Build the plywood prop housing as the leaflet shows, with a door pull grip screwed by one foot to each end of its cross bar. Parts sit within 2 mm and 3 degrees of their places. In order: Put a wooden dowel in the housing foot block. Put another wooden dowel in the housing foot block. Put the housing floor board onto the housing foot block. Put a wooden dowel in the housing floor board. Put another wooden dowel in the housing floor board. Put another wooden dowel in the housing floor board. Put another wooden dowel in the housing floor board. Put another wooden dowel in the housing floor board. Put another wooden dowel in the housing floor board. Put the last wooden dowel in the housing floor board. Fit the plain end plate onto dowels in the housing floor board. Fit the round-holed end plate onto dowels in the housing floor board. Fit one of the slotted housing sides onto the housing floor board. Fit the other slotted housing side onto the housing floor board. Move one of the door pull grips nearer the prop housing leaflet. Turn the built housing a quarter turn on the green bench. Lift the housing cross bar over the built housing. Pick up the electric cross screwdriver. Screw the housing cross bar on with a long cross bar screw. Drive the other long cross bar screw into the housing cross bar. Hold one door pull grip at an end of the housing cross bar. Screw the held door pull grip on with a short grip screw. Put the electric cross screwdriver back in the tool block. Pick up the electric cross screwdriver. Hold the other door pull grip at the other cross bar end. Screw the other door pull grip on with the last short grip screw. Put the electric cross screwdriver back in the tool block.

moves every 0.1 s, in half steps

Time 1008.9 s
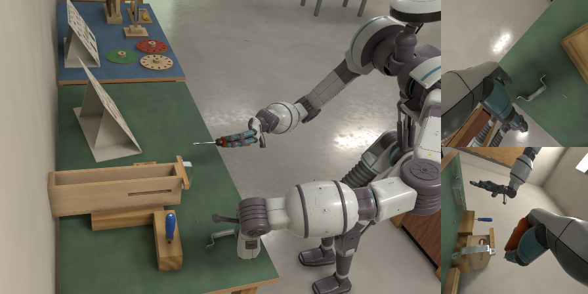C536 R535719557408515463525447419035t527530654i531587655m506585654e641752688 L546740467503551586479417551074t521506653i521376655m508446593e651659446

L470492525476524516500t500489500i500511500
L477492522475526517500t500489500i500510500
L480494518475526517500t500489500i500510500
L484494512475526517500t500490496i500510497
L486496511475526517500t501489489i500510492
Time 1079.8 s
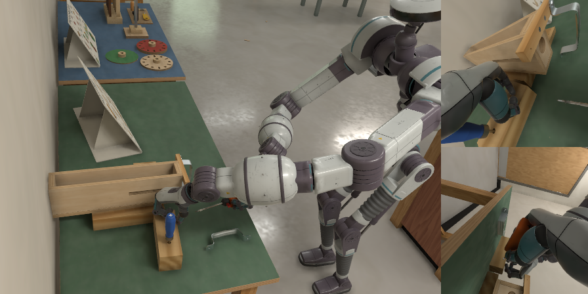C536 R545746512414535463536491407035t526531654i530588655m505586654e609739666 L489752484496600493590500456000t524454634i527429635m509446592e621665471

R516416566479504503500
R510418566479504501500
R503418567481504502500
R501418566481504502500
R500422569480506501500
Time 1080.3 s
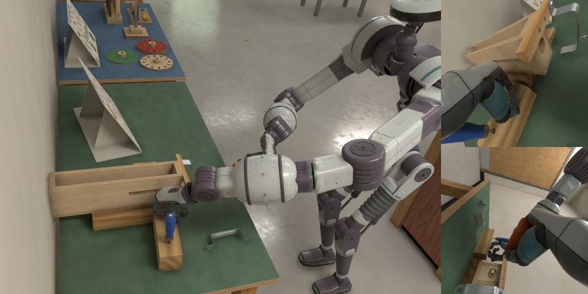C536 R547727528412528461534477409035t526531654i530588655m505586654e616740681 L489752484496600493590500456000t524454634i527429635m509446592e621665471

R496426575479506501500
R492438584479506501500
R485454589476506501500
R479488590474508501500
R474518585476508501500
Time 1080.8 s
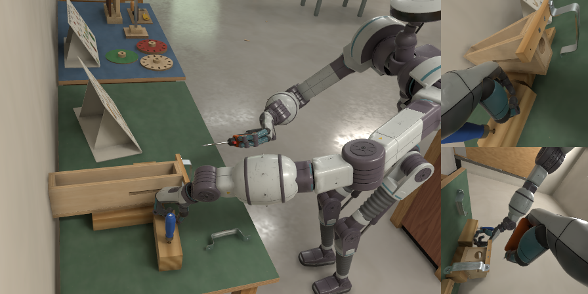C536 R544711551410519460529457414035t526531654i530588655m505586654e628743696 L489752484496600493590500456000t524454634i527429635m509446592e621665471

R476536569480506501500
R479536548487506502500
R486530527492504502500
R492520515496504500500
R495510507497502499500
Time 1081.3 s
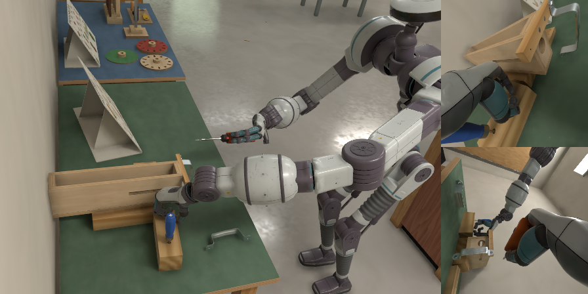C536 R539718563409515461526448419035t526531654i530588655m505586654e641748699 L489752484496600493590500456000t524454634i527429635m509446592e621665471

R499504503
L500500500
hold
hold
L500478500
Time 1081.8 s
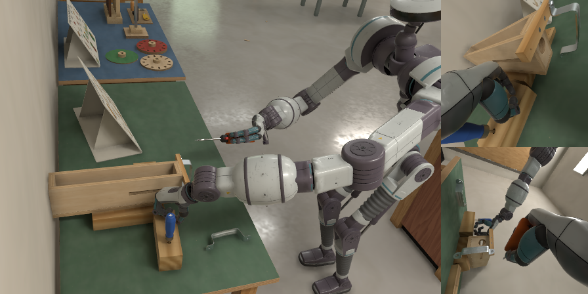C536 R539719563409515462525447419035t526531654i530588655m505586654e642748699 L488752484496600493590500456000t524454634i527429635m509446592e621665471

L502454499500498500500
L506436499501490502500
L515440499504482503500e526446466
L532452498506474504500e540438454
L546466498507466505500
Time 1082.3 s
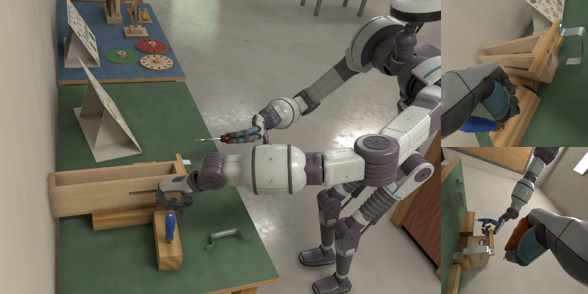C536 R539719563409515462525447419035t526531654i530588655m505586654e642748699 L491739484495600494594503467000t524454634i527429635m509446592e626654464

L556480497507464505500
L559488498507464505500
L557494499509462505500
L555498500509462505500e546480467
L554502501509462505500e545494469
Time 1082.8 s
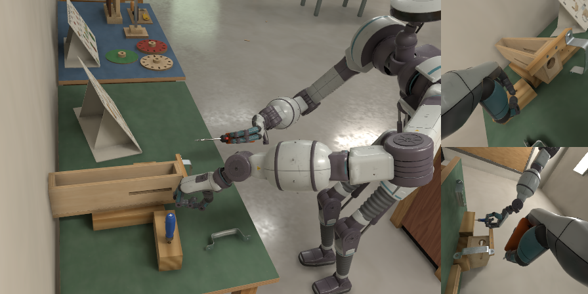C536 R539719563409515462526447419035t526531654i530588655m505586654e642748699 L505736484492600498600508497000t524454634i527429635m509446592e640643452

R500498500 L551502500507462505500e544504472
L549506501507462505500
L547506502507462505500
L546510503507462505500
L544510503505462506500
